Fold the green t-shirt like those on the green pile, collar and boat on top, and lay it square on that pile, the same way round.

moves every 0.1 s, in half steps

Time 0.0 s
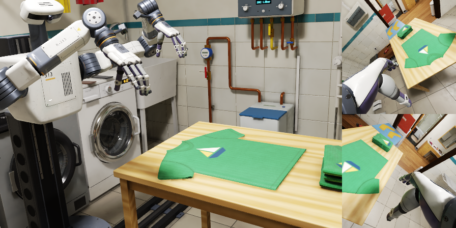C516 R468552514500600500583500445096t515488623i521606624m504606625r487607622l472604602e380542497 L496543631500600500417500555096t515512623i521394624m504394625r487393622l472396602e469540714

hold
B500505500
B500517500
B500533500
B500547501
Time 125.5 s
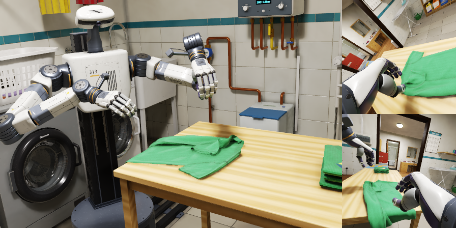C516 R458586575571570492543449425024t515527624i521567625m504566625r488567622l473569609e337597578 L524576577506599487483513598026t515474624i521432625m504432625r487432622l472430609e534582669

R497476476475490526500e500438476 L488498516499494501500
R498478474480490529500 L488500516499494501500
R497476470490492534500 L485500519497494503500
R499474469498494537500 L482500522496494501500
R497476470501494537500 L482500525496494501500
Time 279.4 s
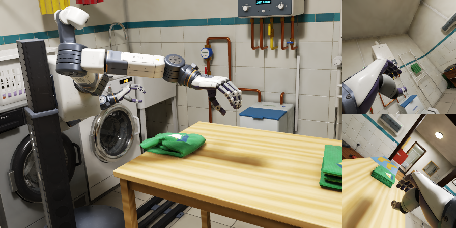C516 R542574524542588479579453461040t515519624i521574625m504574625r487575622l472577609e421531535 L451612743590541517460591493040t515481624i521425625m504426625r487425621l473423609e324642711

R473500465500506500500e478486506 B500500514
R475500466500506500500e478486506 B500500514
R476502471501506501500e481490503 B500500513
R476500471500506500500 B500500512
R479500471500506500500 B500500512
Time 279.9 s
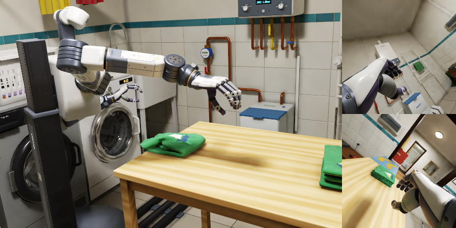C516 R542574524542588479579453460040t515519624i521574625m504574625r487575622l472577609e421528538 L446612747589541521460591491040t515481624i521425625m504426625r487425621l473423609e322641709

R481500474 B500500511
R483500475500504500500 B500500510
R483500478499504501500 B500500509
R484500479499504501500 B500500508
R487500482500504500500 B500500508
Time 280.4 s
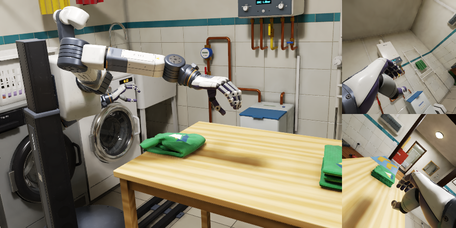C516 R542574524541589478579453460040t515519624i521574625m504574625r487575622l472577609e421528540 L443612749588541524460591489040t515481624i521425625m504426625r487425621l473423609e320641707

R488500484 B500500507
R489500485500502500500 B500500506
R491500487 B500500505
R491500490500502500500 B500500504
R493500493 B500500504
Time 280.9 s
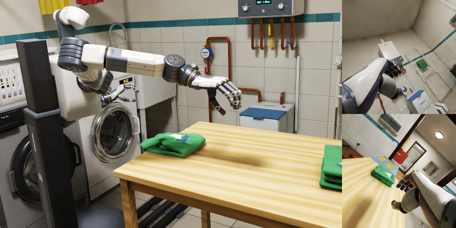C516 R542574524541588479579453460040t515519624i521574625m504574625r487575622l472577609e421527542 L441612751588541526461591489040t515481624i521425625m504426625r487425621l473423609e318641706

R495500494
R497500494 B500500502
hold
R499500499
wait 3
Rt502501500i500502500
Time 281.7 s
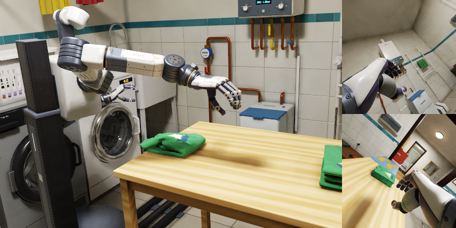C516 R542574524542588479579453461040t515519624i521574625m504574625r487575622l472577609e421527542 L440612751587541526461591488040t515481624i521425625m504426625r487425621l473423609e318641706

Rt523512499i501515500m500509502r500503501
Rt546533489i503543492m500526503r499515502l498507499
Rt548552472i504553482m500559491r497545494l493521495
Rt525562458i504545476m501561481r496559480l490533486
Rt493555459i503524483m501545476r497547476l491533481
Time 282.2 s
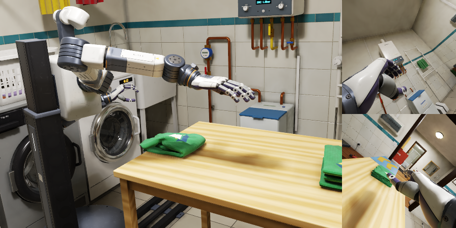C516 R542574524542588479579453461041t572581590i525634606m504640614r484629611l464605600e421527542 L441612751587541526461591488040t515481624i521425625m504426625r487425621l473423609e318641706

Rt484533476
Rt489514489i501507493m500509492r499508492
Rt495503499r499504496l499506494
R500502500 L500502500
R500512500m500500499e500512500 L500512500e500512500
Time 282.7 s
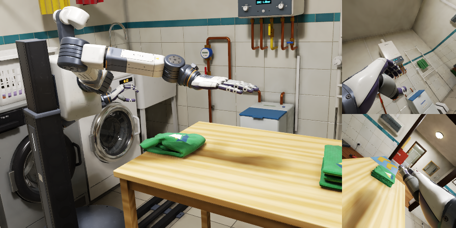C516 R542574524542588479579453461030t556604574i527644597m505654602r482645597l460623585e421527542 L440613751587541526461591488040t515481624i521425625m504426625r487425621l473423609e318641706

R500530500m500501498e500530500 L500530500e500530500
R500546500m500500499e500546500 L500548500e497542503
R500556500e500554497 L500556500e490542509
R500554500m500499501e500552497 L500554500e491542508
R500548500e501548499 L500548500e497544503
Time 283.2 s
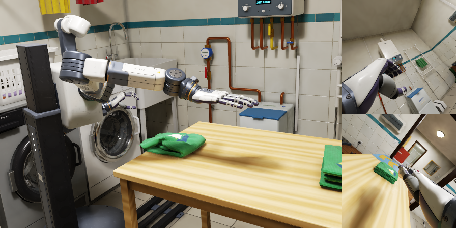C516 R542586524542588479579453461030t556604575i527644597m505653602r482645597l460623585e421538541 L440625751587541526461591488040t515481624i521425625m504426625r487425621l473423609e316650707

R500544500e500544500 L500544500e500546500
R500542500e500544500 L500542500e501546499
R500538500e500540503 L500538500e506548495
R500526500e500530506 L500526500e513546485
hold
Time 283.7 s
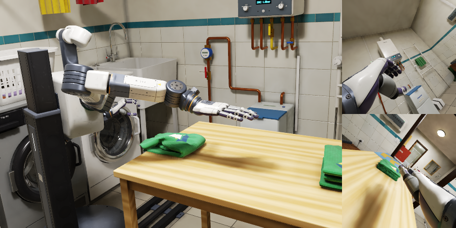C516 R542595524542588479579453461030t556604575i527644597m505653602r482645597l460623585e421548542 L441634751587541526461591488040t515481624i521425625m504426625r487425621l473423609e318662706

hold
hold
hold
R500502500
hold
R508504500
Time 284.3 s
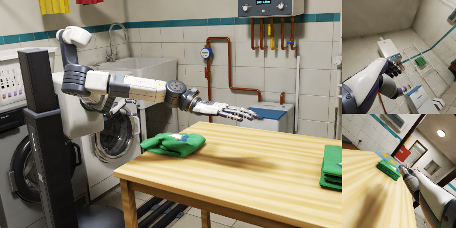C516 R542595524542588479579453461030t556604575i527644597m505653602r482645597l460623585e421548542 L441634751587541526461591488040t515481624i521425625m504426625r487425621l473423609e318663705

R521508500
R538514497501502501500
R551518497501504501500
R565522494501504501500
R575524493500504503500
